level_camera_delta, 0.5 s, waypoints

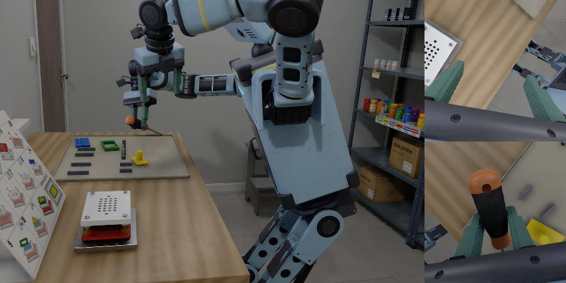R -240 316 1333, 3 90 -44, -88 23 42, 32. L -125 151 1002, -2 93 36, 82 -19 54, 82. Base. Camera 491, 1 26 96, 100 -5 0

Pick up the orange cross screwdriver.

R525470376483475514483 L485508502513437473495 B500500500
